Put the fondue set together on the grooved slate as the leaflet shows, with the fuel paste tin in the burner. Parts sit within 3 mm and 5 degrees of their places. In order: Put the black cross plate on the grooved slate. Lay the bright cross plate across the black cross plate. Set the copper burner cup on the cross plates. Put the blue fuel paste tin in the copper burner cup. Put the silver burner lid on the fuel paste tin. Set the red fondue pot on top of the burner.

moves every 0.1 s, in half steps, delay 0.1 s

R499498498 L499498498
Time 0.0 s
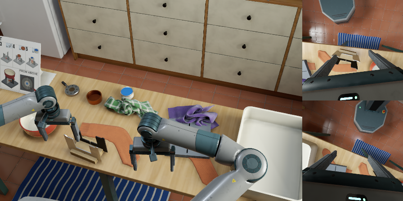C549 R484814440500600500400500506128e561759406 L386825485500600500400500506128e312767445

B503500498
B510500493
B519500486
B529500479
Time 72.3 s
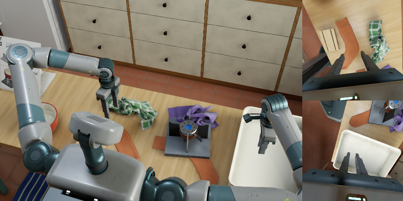C549 R590817461500600500512500599022e605771380 L431839533498600494543506590067e351750529

L364502546497478503500e391522452
L364504546498478501497e397522447
L365502548498480501500
L365504548498480501500
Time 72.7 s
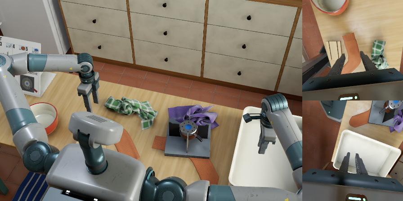C549 R590817461500600500512500599022e605771380 L409839541498600491530509595061e330754521

L366502551497480503500
L366502553499480504495
L368502553499482502500
L366502551499482502500e448522456
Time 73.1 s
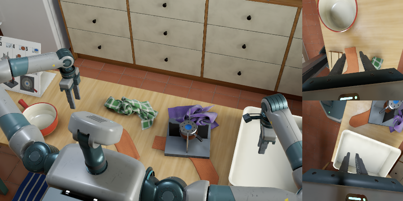C549 R590817461500600500512500599022e605771380 L386840550499599489518511598056e316760511

L366502551498480501500
L366502551498480501496
L368504551497478503500
L368506551497476503500
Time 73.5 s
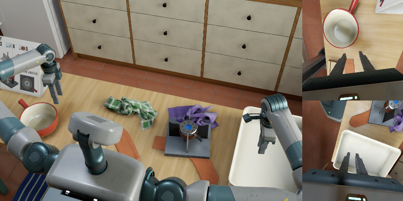C549 R590817461500600500512500599022e605771380 L364841558500599488507512599052e307764504

L373516548497476503500
L383528543499480502494e492514493
L412540529499486502500
L444542515501490502500
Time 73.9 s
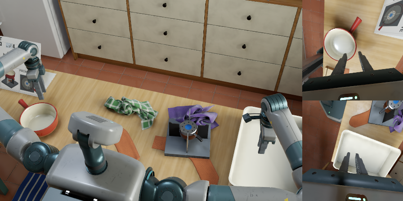C549 R590817461500600500512500599022e605771380 L342843567502599485494515599046e304768500

L473532507501494502500
hold
hold
L501500498
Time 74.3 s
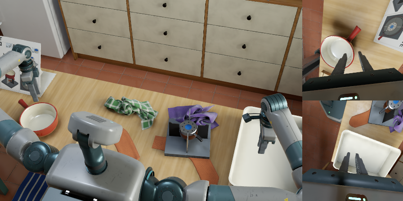C549 R590817461500600500513500599022e605771380 L335849569502599485489515598046e303769500

hold
hold
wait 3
L502498499
hold
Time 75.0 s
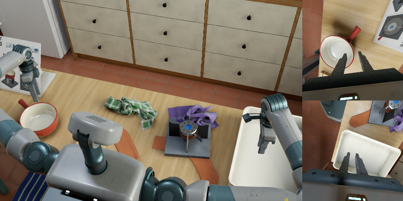C549 R590817461500600500512500599022e605771380 L335850569501599486489515598046e303769500

hold
hold
L501518496500498500500
L502540494500496500500
L503566490
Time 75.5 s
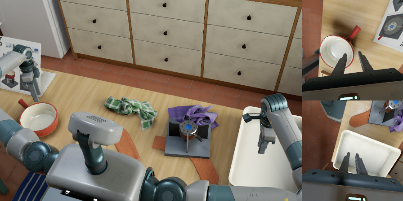C549 R590817461500600500512500599022e605771380 L335850569501599486489514598046e303770500

L502580486
L502578486
L500568487
L501552490e501528504
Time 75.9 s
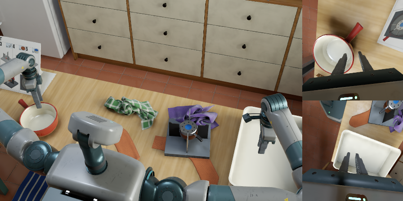C549 R590817461500600500512500599022e605771380 L336863567501599485488515598046e303773501

L500540492e499528502
L500526494
hold
hold
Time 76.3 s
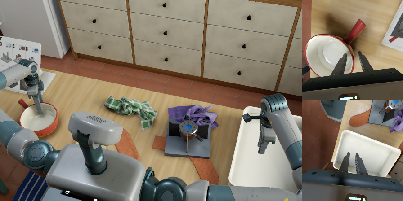C549 R590817461500600500513500599022e605771380 L336871566501599485488515598046e303777501

hold
L501498498
L501498498500498500460
L501498498500498500460
L501498498500500500460
